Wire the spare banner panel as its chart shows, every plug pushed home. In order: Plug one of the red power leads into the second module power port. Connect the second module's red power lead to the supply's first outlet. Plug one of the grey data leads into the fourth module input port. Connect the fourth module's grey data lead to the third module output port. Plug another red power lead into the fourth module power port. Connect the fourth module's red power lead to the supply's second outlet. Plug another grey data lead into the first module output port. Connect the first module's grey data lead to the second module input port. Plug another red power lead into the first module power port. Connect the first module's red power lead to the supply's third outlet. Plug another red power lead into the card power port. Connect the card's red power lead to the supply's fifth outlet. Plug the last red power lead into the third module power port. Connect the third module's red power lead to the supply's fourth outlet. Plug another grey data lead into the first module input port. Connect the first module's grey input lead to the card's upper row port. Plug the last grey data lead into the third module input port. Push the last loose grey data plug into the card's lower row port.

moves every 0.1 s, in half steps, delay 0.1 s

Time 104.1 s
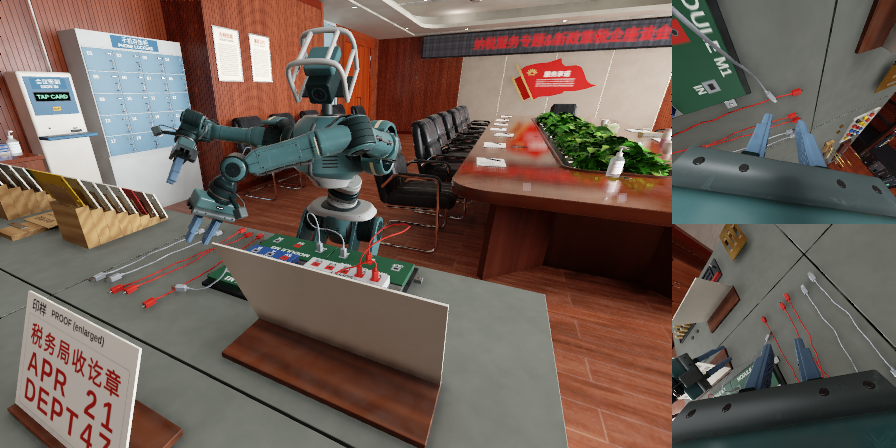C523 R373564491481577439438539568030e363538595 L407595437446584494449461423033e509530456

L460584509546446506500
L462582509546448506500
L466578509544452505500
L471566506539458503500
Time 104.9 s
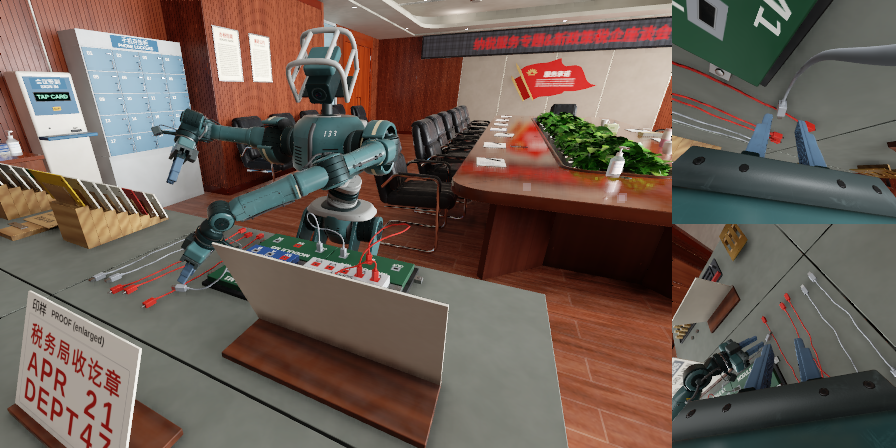C523 R373564491481577439438539568030e363538595 L396617439443582504495502400033e495551462

L500500500
hold
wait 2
L501498498
hold
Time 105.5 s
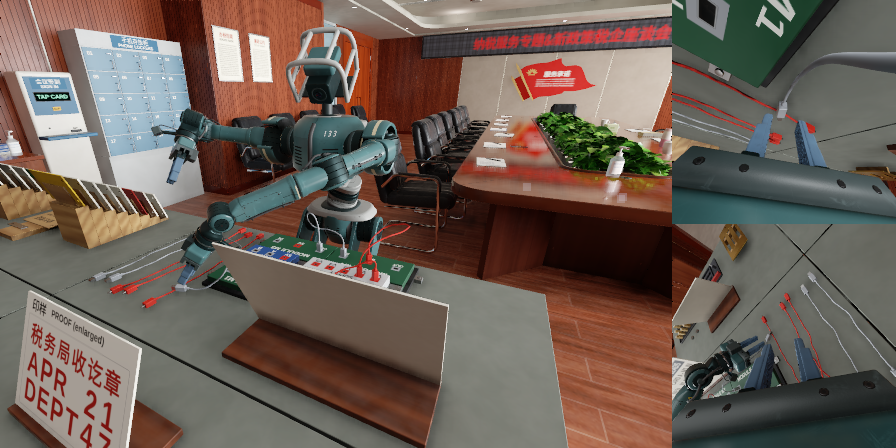C523 R373564491481577438438539568030e363538595 L396617439443582503495501400033e495551462

hold
hold
L496506501500498506493
L489514503500494513500
L479524506501490519500
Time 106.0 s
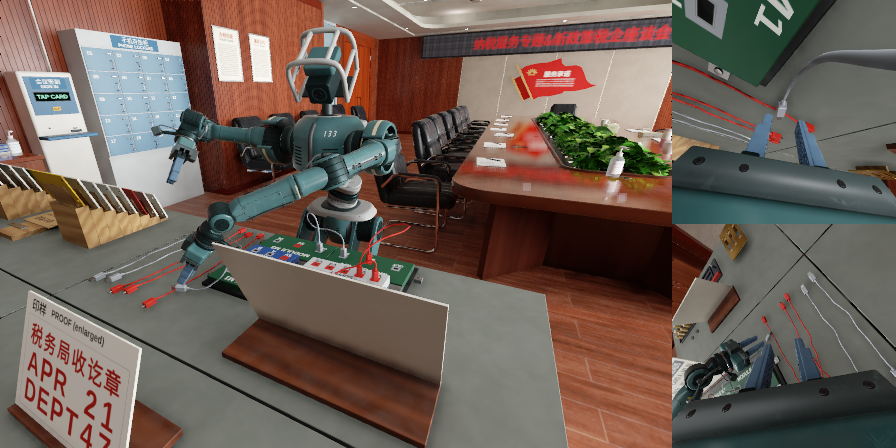C523 R373564491481577438438539568030e363538595 L396618439441580503496501400028e496552461

L472530508501488523500
L479530508501490519500
L486526504500494513500
L493518502
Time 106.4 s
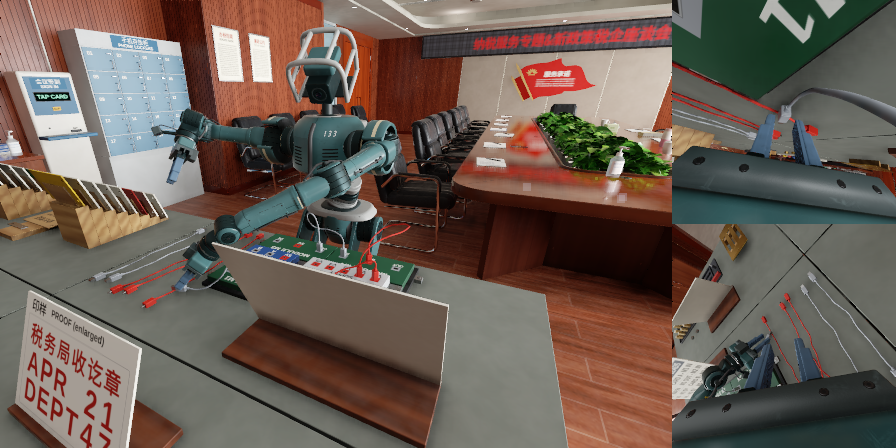C523 R373564491481577439438539568030e363538595 L391623440430572498504501400026e496558462

L498514501499498502500
hold
hold
hold
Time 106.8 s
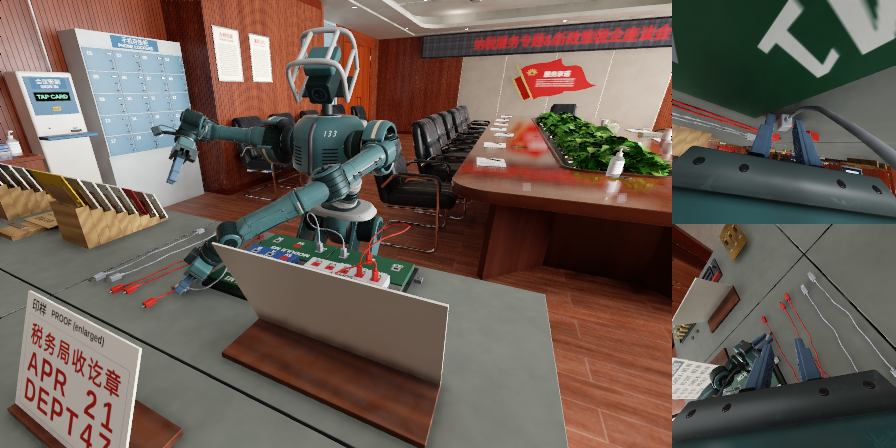C523 R373564491481577438438539568030e363538595 L391626440429570497505501400026e496559462

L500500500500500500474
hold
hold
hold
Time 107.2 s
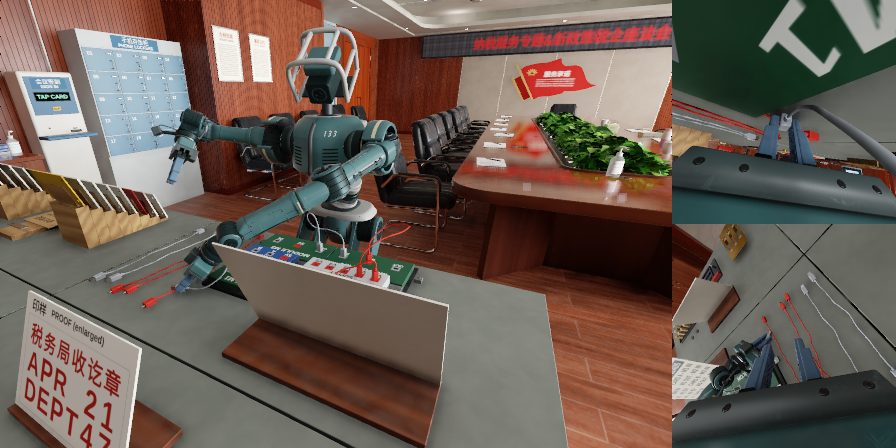C523 R373564491481577438438539568030e363538595 L391626440429570497505501400013e496559462

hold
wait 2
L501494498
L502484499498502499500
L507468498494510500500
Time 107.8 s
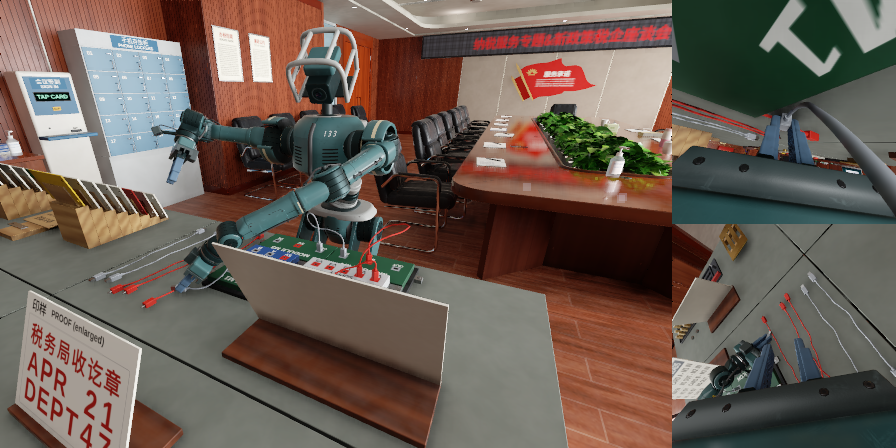C523 R373564491481577438438539568030e363538595 L391625440429570497505501400013e496558462

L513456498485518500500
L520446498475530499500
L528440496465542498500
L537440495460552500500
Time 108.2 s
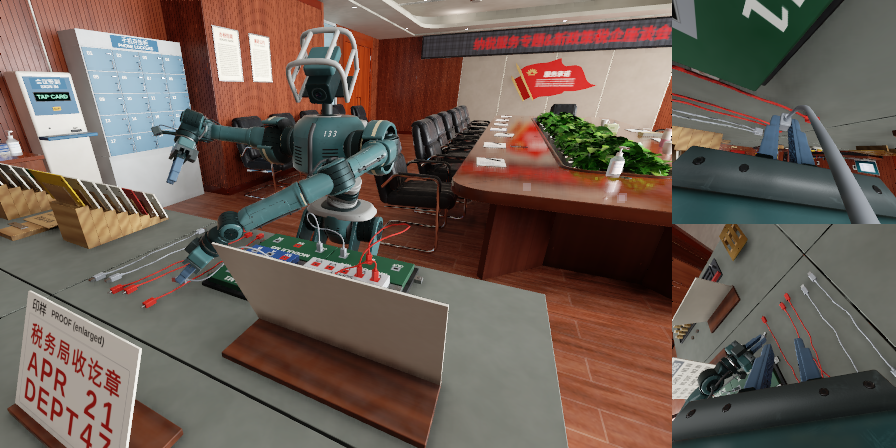C523 R373564491481577438438539568030e363538595 L394615440429571499488487402014e502550457

L542442492456556501500
L547444491454558501500
L550446492453558503500
L555452490455558503500
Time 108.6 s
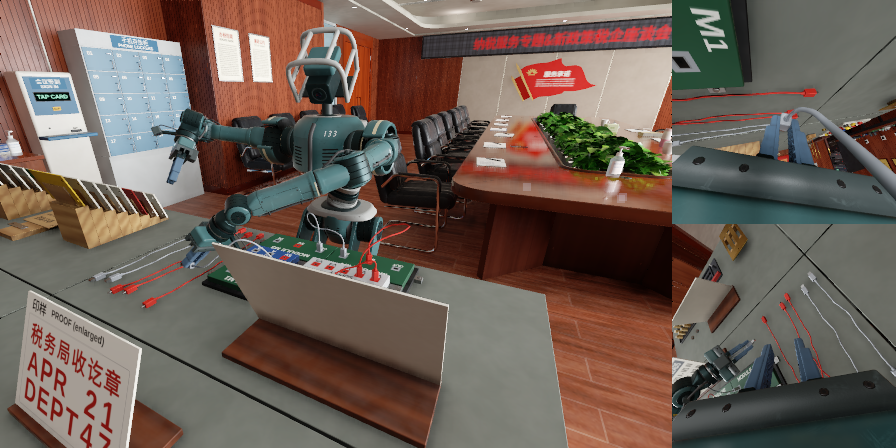C523 R373564491481577438438539568030e363538596 L403603438430571505452458423013e514546452

L558458488455558505500
L562464489455558505500
L566470489455558505500
L571472488454558507500
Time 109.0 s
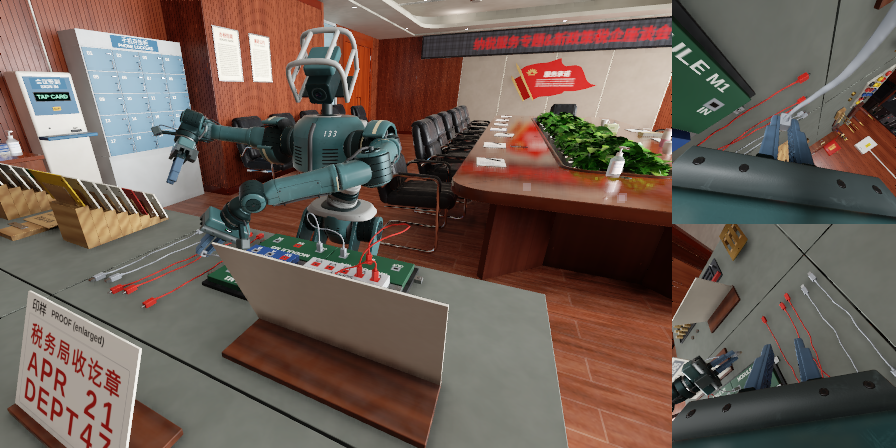C523 R373564491481577438438539568030e363538596 L416594436431571511430437466013e528545449

L571476488453558509500
L571478488455558509500
L573476487455558509500
L573476487455558511500
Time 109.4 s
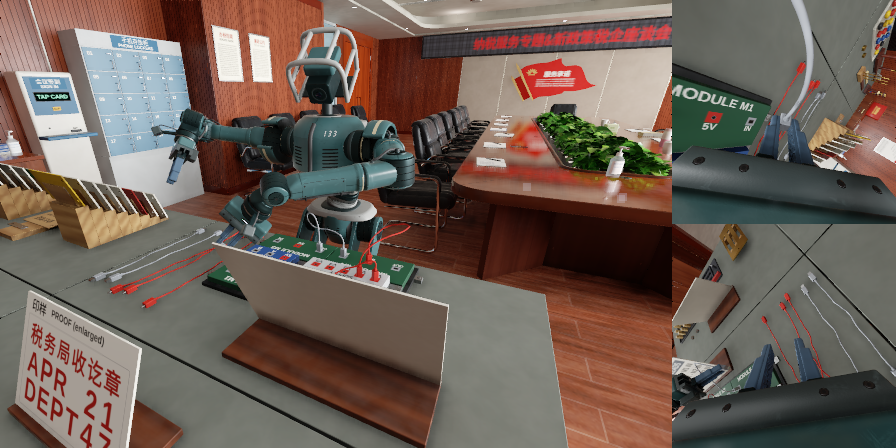C523 R373564491481577438438539568030e363538596 L431589434431571516431430518013e542547448

L573476487455560511500
L573476487457560512500
L575474487456558514500
L575474487456558516500
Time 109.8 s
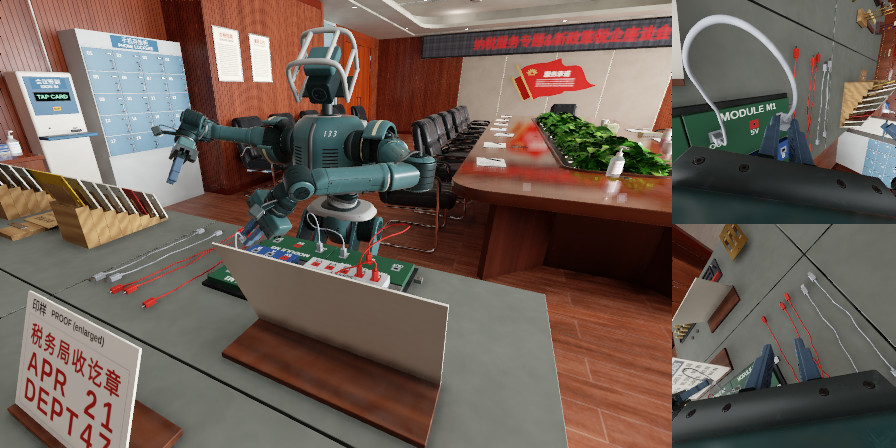C523 R373564491481577438438539568030e363538596 L446583431433571521455438565013e554549449

L572476488457558516500
L571476486457558516500
L573476487457560518500
L573476487456558520500
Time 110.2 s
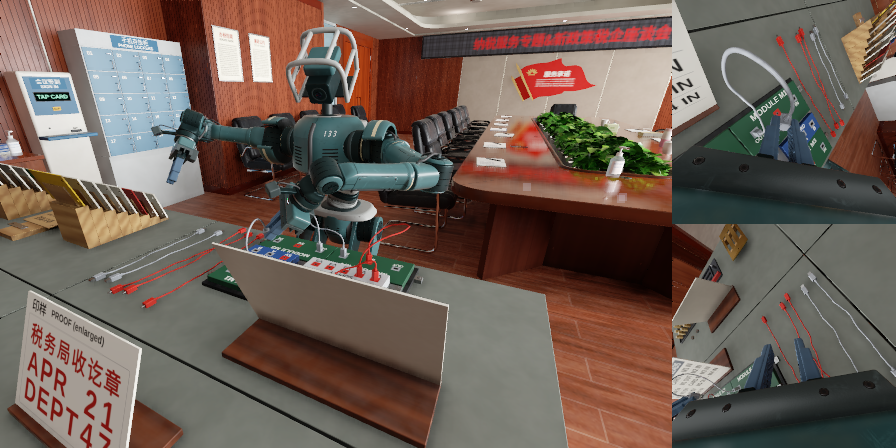C523 R373564491481577438438539568030e363538595 L462578428434571526495461592013e563550451

L569478487459556519500
L560492489463550518500
L550510492468544515500
L535540496480530511500
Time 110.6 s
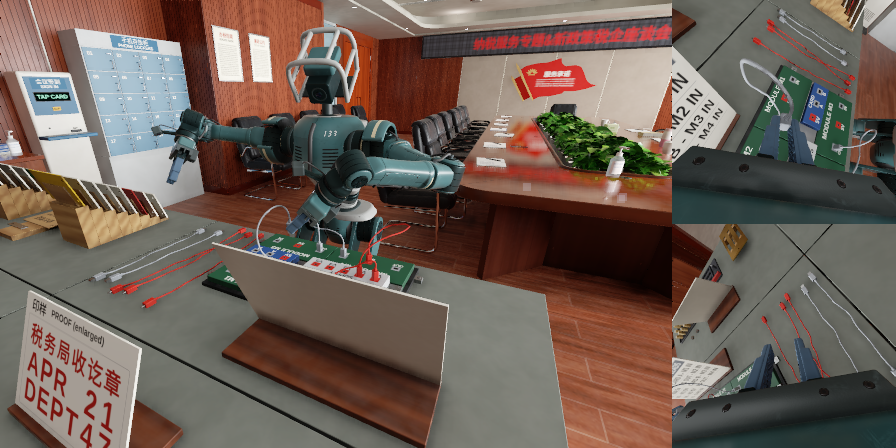C523 R373564491481577438438539568030e363538595 L476575426436570531534490593013e570552454

L522564496488518507500e516518509
L509586498
L502596499
L500598500
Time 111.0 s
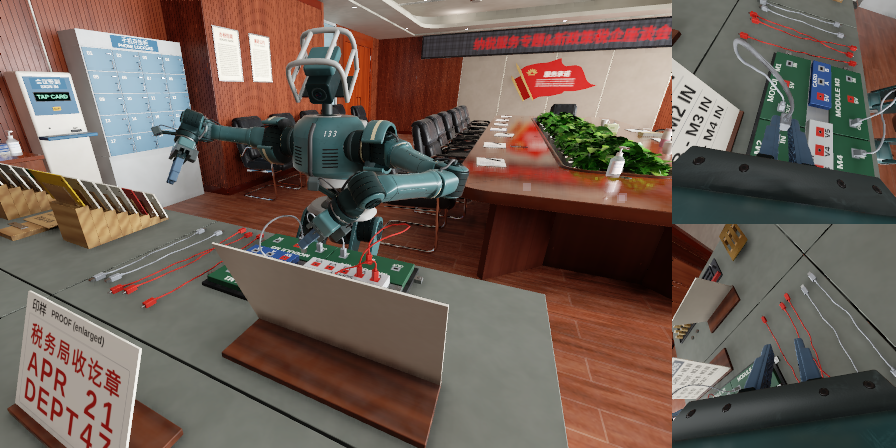C523 R373564491481577438438539568030e363538595 L480589426436569533545499589013e572557455

L500592500
L499580502498500499500
L499564502
L502542501
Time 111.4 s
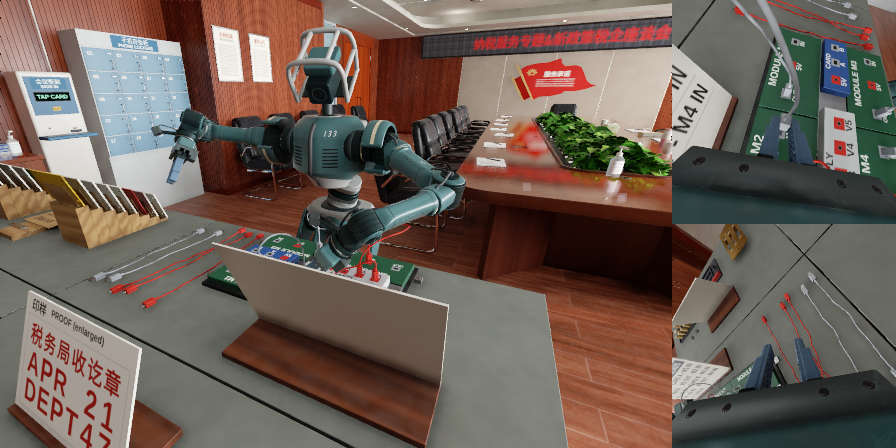C523 R373564491481577439438539568030e363538595 L479607426436570533545500589013e571564456

L502524501
L500508500
hold
hold
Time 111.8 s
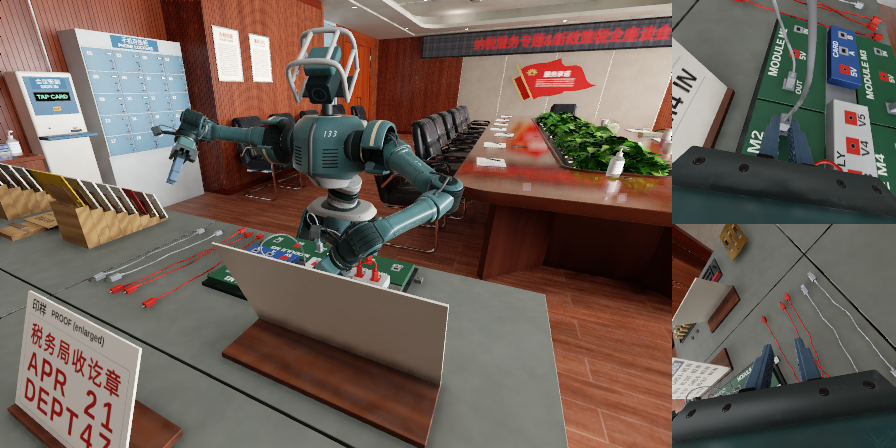C523 R373564491481577438438539568030e363538595 L480612426436570532545500589013e571565457

L500500500503500503500
L500500500506500508500
L500502500505500510500
L498500499505500510500
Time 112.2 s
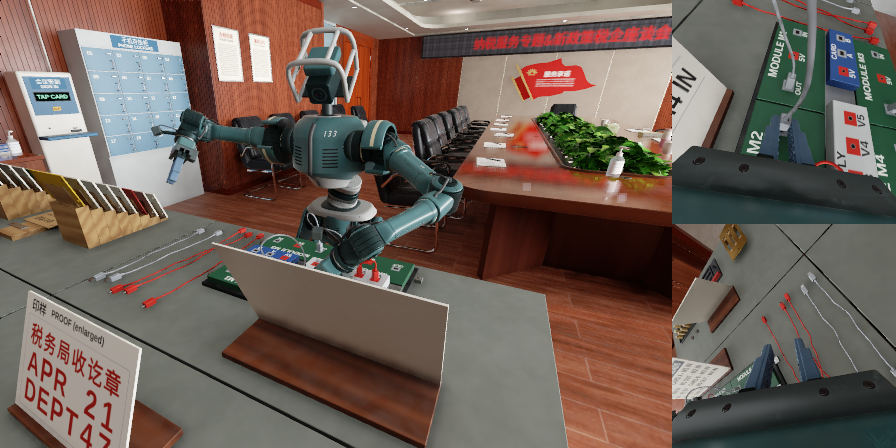C523 R373564491481577438438539568030e363538595 L480612426433565535545499589013e571566457

L499502502504500507500
L499500502
hold
hold
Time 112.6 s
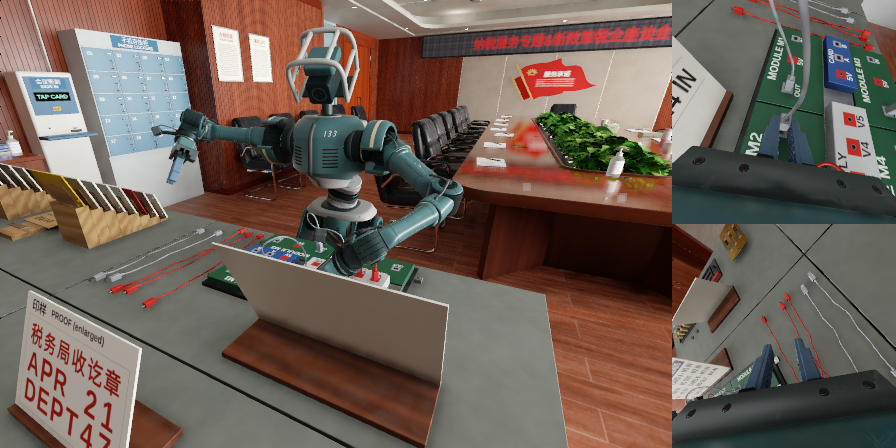C523 R373564491481577438438539568030e363538595 L479612426431563536545499589013e571567457

L500500500497500495500
L500500500495500490500
L498498499493500489500
L498498499495500490500
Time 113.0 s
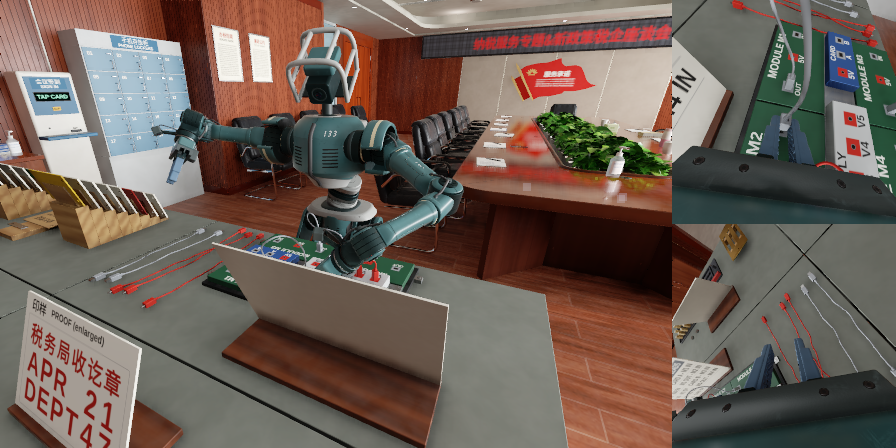C523 R373564491481577438438539568030e363538595 L479612426434568534545500589013e571566457

hold
L500500500499500498500
hold
hold
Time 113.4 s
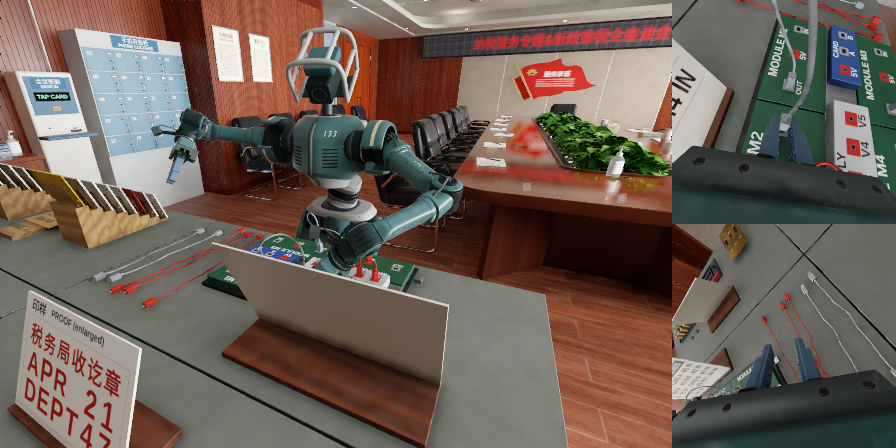C523 R373564491481577438438539568030e363538595 L479612426437570533545499589013e571565457

L500500500503500505500
L502500501505500510500
L502502501507500512500
L502502501505500512500
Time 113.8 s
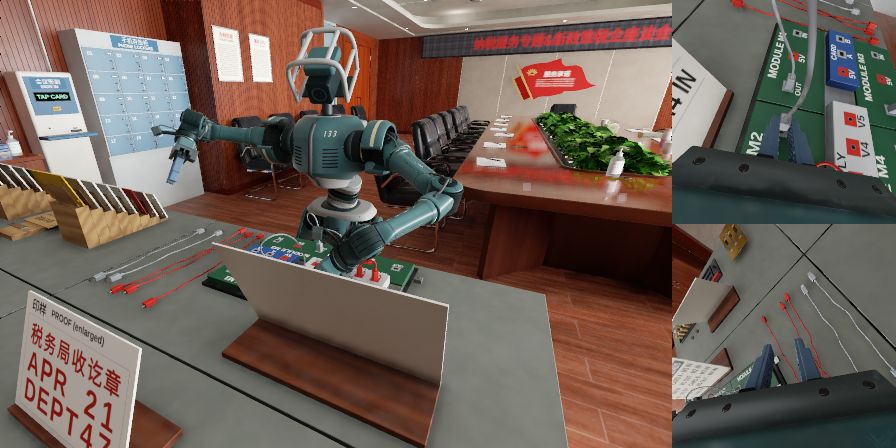C523 R373564491481577438438539568030e363538595 L479612426433565535545499589013e571567457

L500502500504500507500
hold
hold
hold
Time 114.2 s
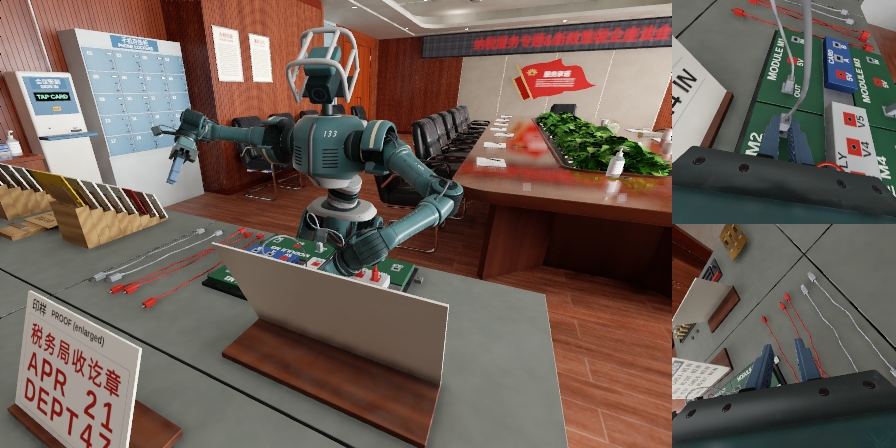C523 R373564491481577438438539568030e363538595 L479612426431562536545499589013e571568458

hold
hold
L499500502
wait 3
L500500500497502497500
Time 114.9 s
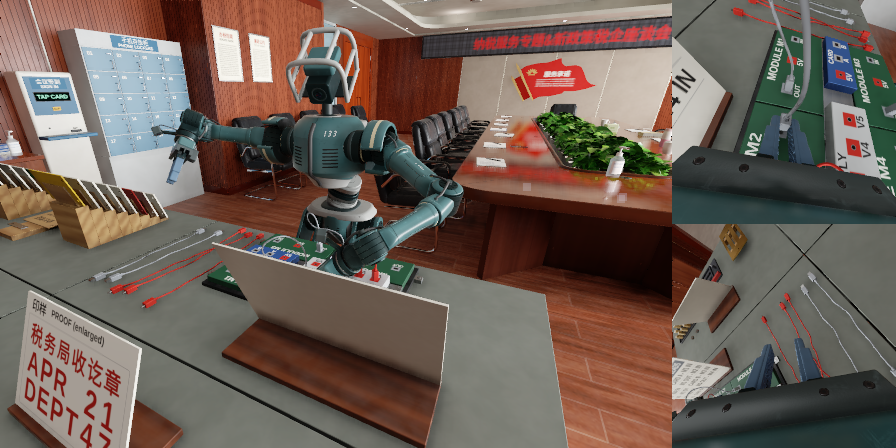C523 R373564491481577438438539568030e363538595 L479612426431563536545499589013e571568458

L500500500496502493500
L498498499495500490500
L498498499495500490500
hold
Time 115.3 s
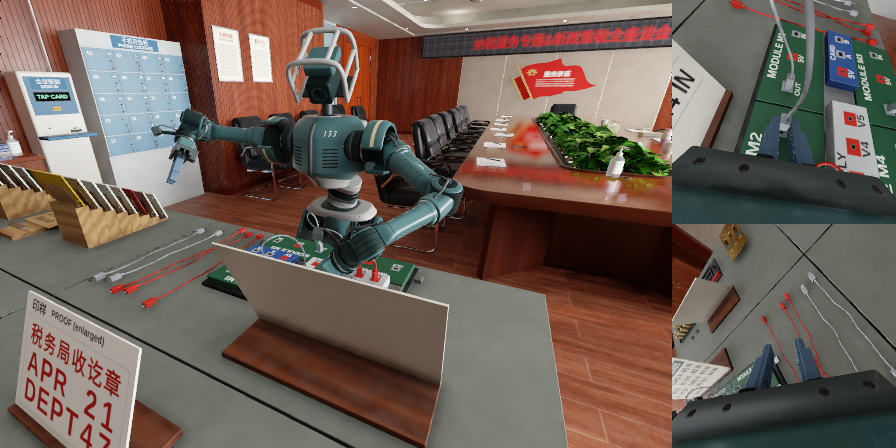C523 R373564491481577438438539568030e363538595 L479612426435568534546500589013e571566457

hold
hold
L501502498
L501506498
L500510500500498500500
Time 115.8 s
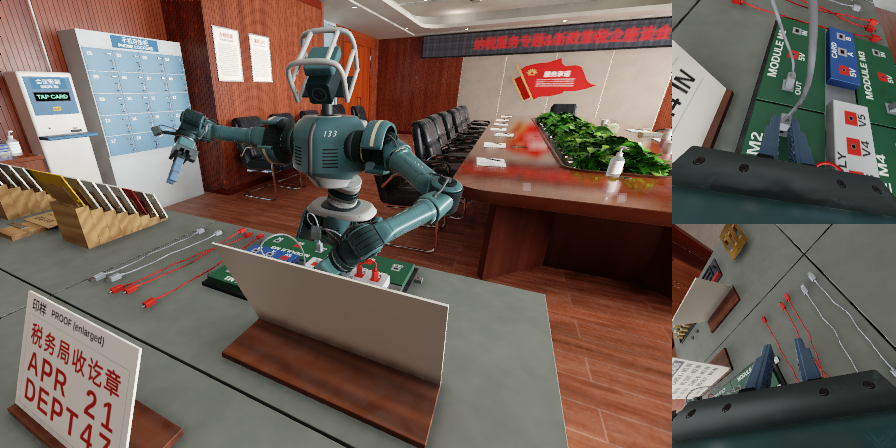C523 R373564491481577438438539568030e363538595 L479613426435568534546500589013e570566457

L500510500
L502512501
L502512501
L500512500
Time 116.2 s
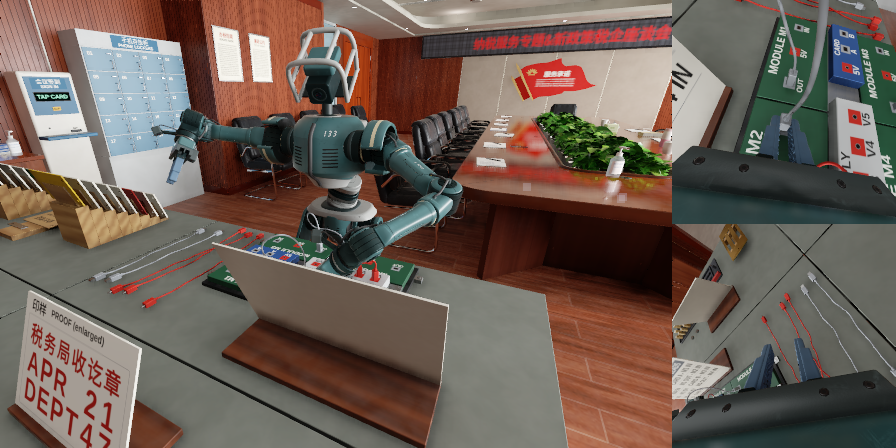C523 R373564491481577438438539568030e363538595 L479615426435568533545500589013e571567457

L500514500
L500518500
L500522500
L500520500
